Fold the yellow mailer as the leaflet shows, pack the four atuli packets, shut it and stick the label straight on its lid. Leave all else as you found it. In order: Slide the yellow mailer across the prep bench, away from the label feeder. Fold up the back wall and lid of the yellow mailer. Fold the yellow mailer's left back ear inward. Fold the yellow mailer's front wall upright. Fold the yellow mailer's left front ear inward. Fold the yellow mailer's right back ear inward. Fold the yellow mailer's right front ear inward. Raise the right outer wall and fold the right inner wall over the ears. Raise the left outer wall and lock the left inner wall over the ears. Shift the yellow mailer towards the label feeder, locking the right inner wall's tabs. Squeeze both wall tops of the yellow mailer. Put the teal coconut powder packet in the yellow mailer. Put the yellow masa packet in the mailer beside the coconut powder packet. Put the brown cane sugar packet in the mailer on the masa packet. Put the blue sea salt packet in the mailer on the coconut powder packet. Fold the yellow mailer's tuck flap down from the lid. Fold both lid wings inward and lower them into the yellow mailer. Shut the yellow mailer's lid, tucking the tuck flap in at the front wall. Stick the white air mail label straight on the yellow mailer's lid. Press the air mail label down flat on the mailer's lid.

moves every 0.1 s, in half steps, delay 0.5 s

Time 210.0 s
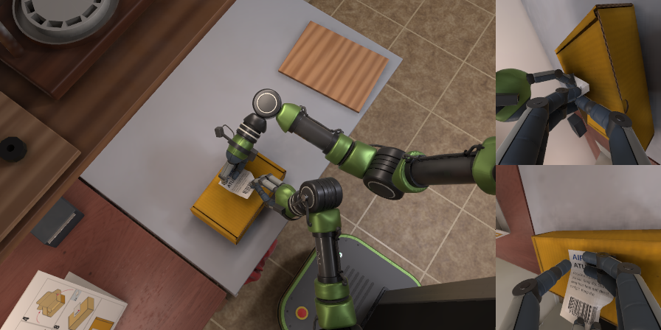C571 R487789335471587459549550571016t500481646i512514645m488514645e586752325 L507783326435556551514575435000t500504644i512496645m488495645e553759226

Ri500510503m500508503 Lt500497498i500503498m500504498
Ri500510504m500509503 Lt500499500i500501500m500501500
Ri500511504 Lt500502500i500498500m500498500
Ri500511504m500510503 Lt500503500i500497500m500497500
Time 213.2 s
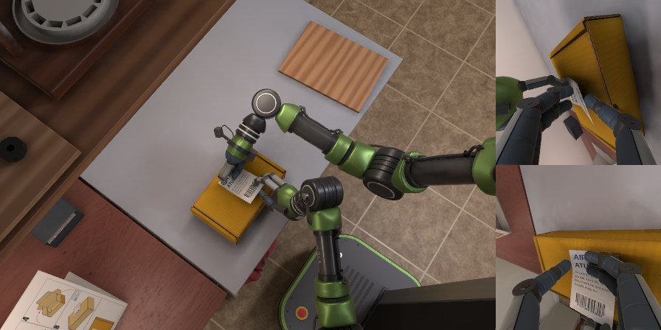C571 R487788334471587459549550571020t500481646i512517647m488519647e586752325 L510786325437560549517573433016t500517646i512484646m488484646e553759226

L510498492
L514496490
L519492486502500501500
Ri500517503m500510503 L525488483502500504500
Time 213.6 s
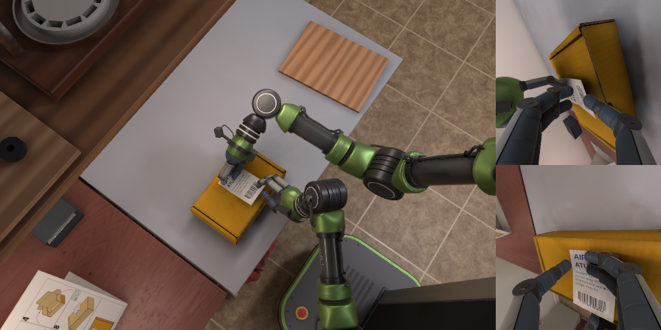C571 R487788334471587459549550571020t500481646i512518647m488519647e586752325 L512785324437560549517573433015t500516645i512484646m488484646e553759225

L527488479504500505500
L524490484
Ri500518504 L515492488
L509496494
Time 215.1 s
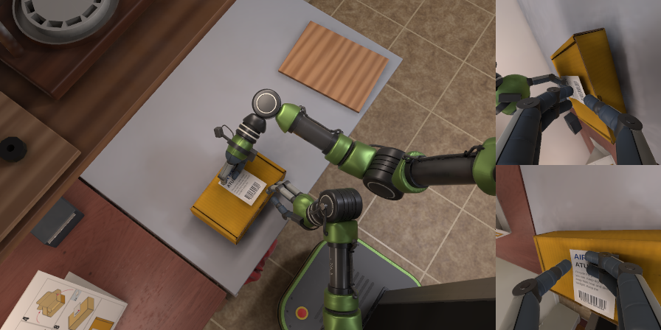C571 R487788334471587459549550571020t500481646i512518646m488519647e586752325 L518783319436557550515574435015t500517645i512484646m488484646e554760220

R538472474 L513462461552458478500t500521500i500479500m500479500
R569474451i500512502m500504501 L503460450551460480500t500518500i500482500m500481500
R581484440i500505501m500495498 L481464436542470486500i500488500
R572496446i500492498m500492497 L457468423529480492500
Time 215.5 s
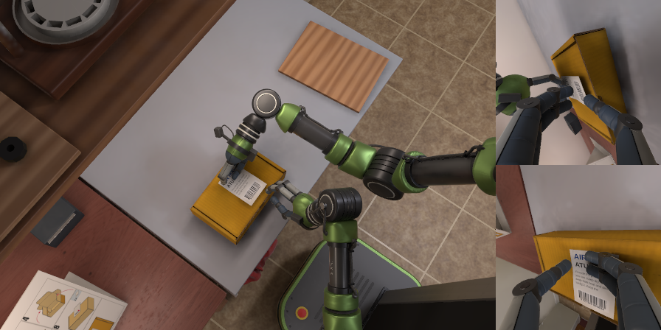C571 R487788334471587459549550571021t500481646i512519647m488519647e586752325 L518783319435557550517575436016t500517645i512484646m488484646e554760219

R547512463i500486497 L434474413517490499500
R526526481i500486497 L419476408510494504500
R510530492i500491498 L413478405506498506500
R504528498m500499500 L412478404505498508500
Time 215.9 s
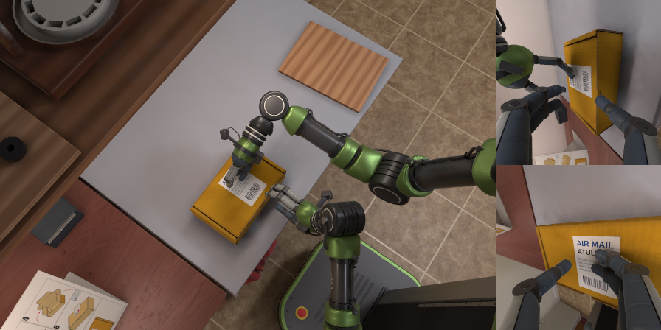C571 R495784329471587459550550571032t500481646i512534650m488526649e594755320 L518777312430551550537586464056t500537646i512464646m488464646e554760208

R503520499m500499500 L416478404505500508500
R503510499 L422478410505500508500
R504492498 L445484437
R502478497502500497500t500496500i500507501m500506501 L469492466
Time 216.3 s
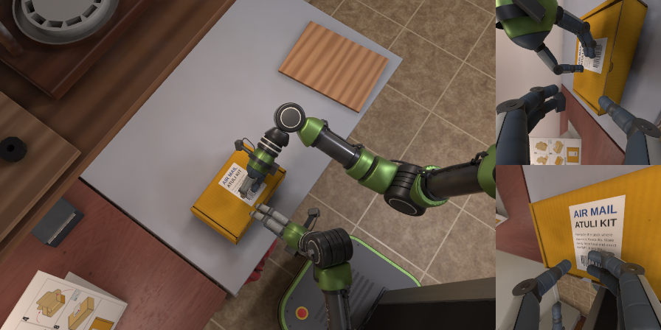C571 R500787324471587459550550571022t500481646i512520647m488519647e600757317 L506772298428547551538588473059t500539645i512463647m488462646e559757195

R503474499514500490500t500492500i500512501m500511501 L489496488501498503500
R503480502529500480500i500509500m500508500
R505490503542500472500i500505500
R507498504547500466500
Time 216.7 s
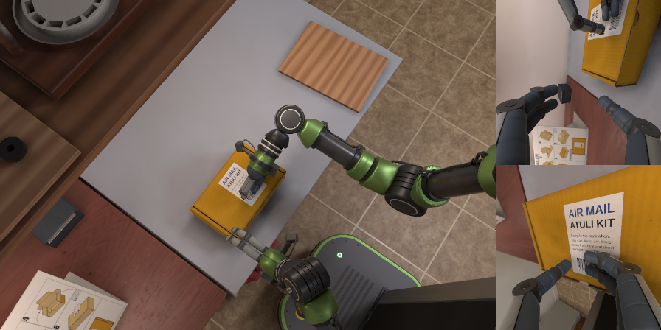C571 R501789324471587459550550571018t500481646i512516646m488517646e600757316 L493769284427543553535590475059t500539645i512463647m488462646e571754188

R507502504550500466500
R507504504550500466500
R505512503538500474500
R503520502524500484500 L503500499
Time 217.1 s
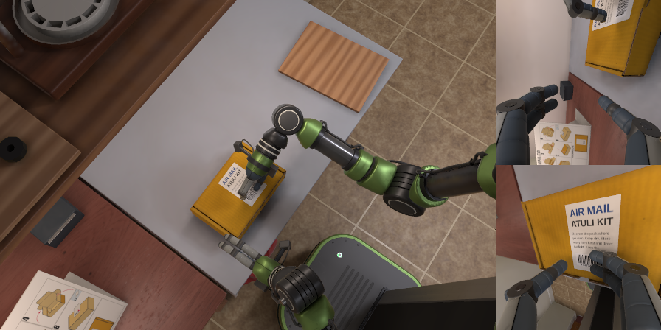C571 R501786325479593470553536576035t500474646i512526647m488526647e598757316 L492769282426542552535591476059t500539645i512463647m488462646e572754188

R503526499511500493500
R503524499
R503516499501500498500
hold
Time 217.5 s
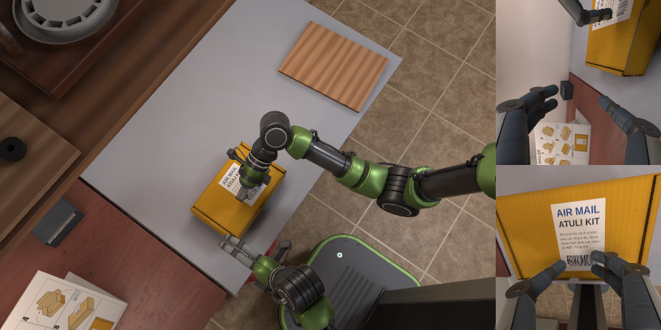C571 R502787326498600497557504582036t500473646i512526647m488526647e592756315 L492769282426542552535591476059t500539645i512463647m488462646e572754188

R502498501
R499486502
R484480514t500499501
R465480525
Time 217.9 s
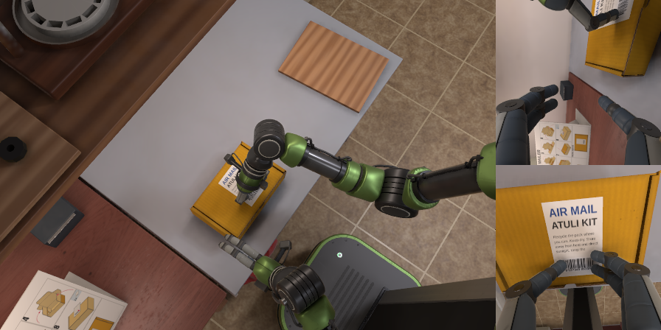C571 R503790326500600502557498582036t500474645i512526647m488526647e592756314 L492769282426542552535591476059t500539645i512463647m488462646e572754188

R448486538
R441494541
R451506536
R469516523t500501499
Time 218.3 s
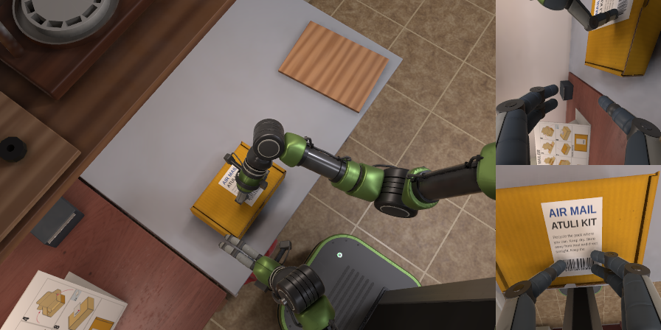C571 R502789327501600501557498582036t500473646i512526647m488526647e591755315 L492769282426542552535591476059t500539645i512463647m488462646e572754188

R486520510
R495518504
R500514500
R502512501t500499501
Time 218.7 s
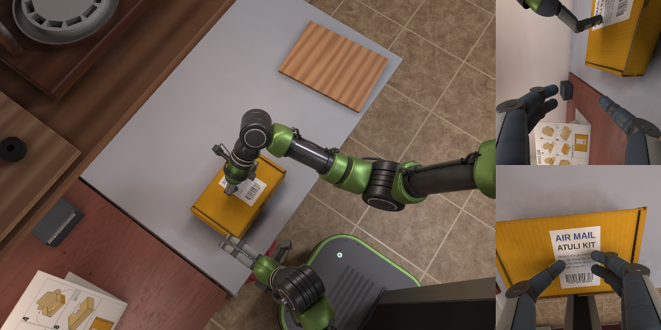C571 R493788333502600501557498582037t500472646i512526647m488526647e582751319 L492769282426542552535591476059t500539645i512463647m488462646e572754188

R502502501
R503486502497500501500t500494501i500504500m500505500
R514468509485500509500t500484501i500513500m500512500
R525448516470500521500t500484500i500512500
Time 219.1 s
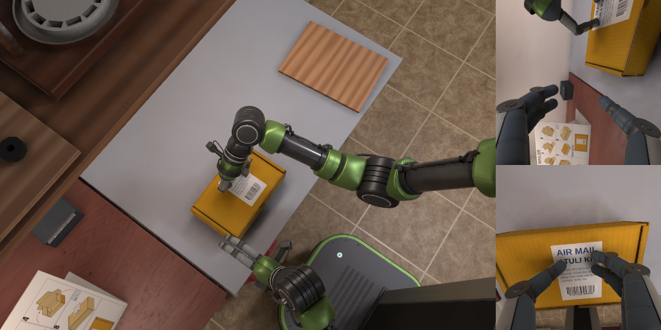C571 R491790334501600501557498582036t500474645i512527647m488526647e580751320 L492768282426542552535591476059t500539645i512463647m488462646e572754188

R536436525455500533500t500491500i500508500
R545432531448500538500t500499500
R552434538449500536500t500502500
R560438543455500530500
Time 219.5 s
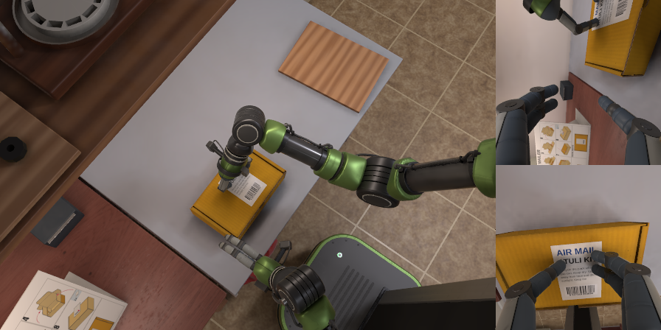C571 R491788335500600499557501582044t500468646i512530647m488530647e581751320 L491769282426542552535591476059t500539645i512463647m488462646e572754188

R572444550467500522500
R584450558480500513500
R594454562490500508500
R595458563
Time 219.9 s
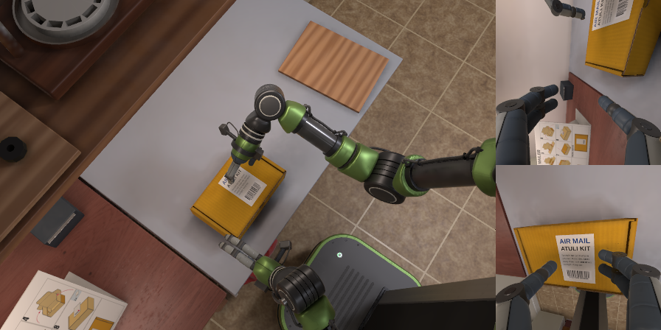C571 R497778339481595473554533578060t500460646i512538647m488537647e588753324 L492769282426542552535591476059t500539645i512463647m488462646e572754188

R578466549
R554478534
R527488517
R512494507
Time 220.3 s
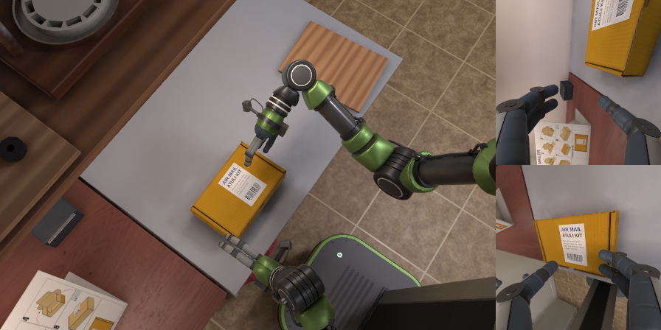C571 R511768349471587460550550571060t500461646i512538647m488538647e595755327 L492769282426542552535591476059t500539645i512463647m488462646e572754188

hold
hold
hold
hold
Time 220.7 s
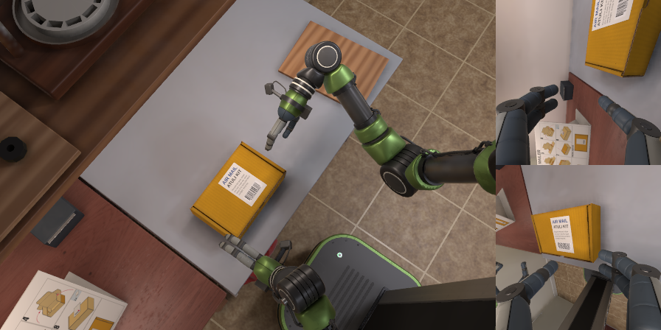C571 R520765355471587459549550571060t500461646i512538647m488538647e598755329 L492769282426542552535591476059t500539645i512463647m488462646e572754188

hold
L501498498
hold
hold
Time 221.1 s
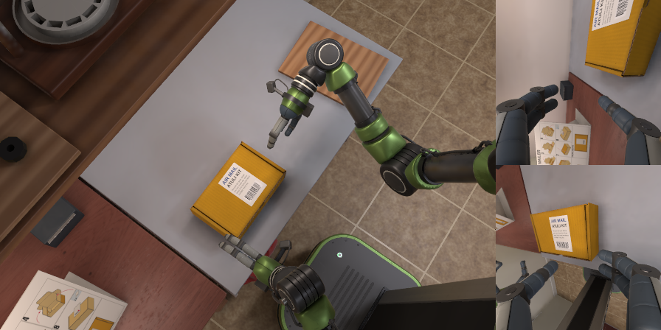C571 R520765355471587459550550571060t500461646i512538647m488538647e598755329 L492769282426542552535591476059t500539645i512463647m488462646e572754188

hold
hold
hold
hold
